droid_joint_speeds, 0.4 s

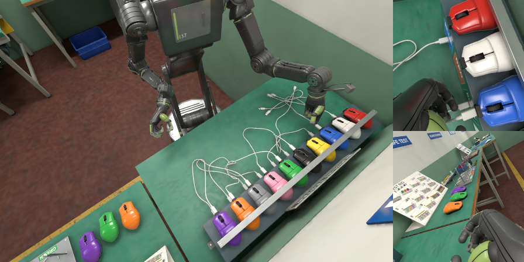R joints -25 12 -14 128 -55 -55 140, 408 -260 105, 92 16 -35, 17 -99 -1, 10, tips 17 29 107, 18 65 108, 6 43 74, -10 40 66, -22 39 59. L joints 36 15 9 80 7 -94 111, 609 364 99, 61 -44 -66, 19 -72 66, 13, tips 17 -27 106, 17 -67 108, 6 -43 74, -10 -40 66, -21 -39 59. Torso joints 457. Base. Camera 840 -232 855, -47 13 -87, 35 93 -5

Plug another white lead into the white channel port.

[0.00, 0.00, 0.00, 0.00, 0.00, 0.00, 0.00, 0.89, 0.000, 0.000, 0.000, 0.000, 0.000, 0.000, 0.000, 0.000, 0.000, 0.000, 0.000, 0.000, 0.000, 0.000, 0.000, 0.10, -0.01, -0.71, -0.12, -0.88, -0.12, 0.16, 0.86, 0.000, 0.000, 0.000, 0.000, 0.000, 0.000, 0.000, 0.000, 0.000, 0.000, 0.000, 0.000, 0.000, 0.000, 0.000, 0.000, 0.000, 0.000, 0.000]
